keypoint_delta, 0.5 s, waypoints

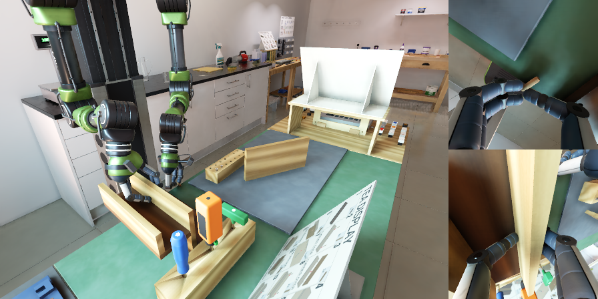R -214 419 537, 43 90 10, 57 -36 74, 12, tips 0 -15 145, 12 14 147, -12 14 147. L -192 530 737, 4 99 15, -18 15 -97, 0, tips 0 9 129, 12 -9 131, -12 -7 130. Base. Camera 534, -1 46 89, 100 1 0

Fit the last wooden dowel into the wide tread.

R500501500508495509494503491t500505499i500495498m500495498 L528495479t500498500i500503498m500500500 B500500500
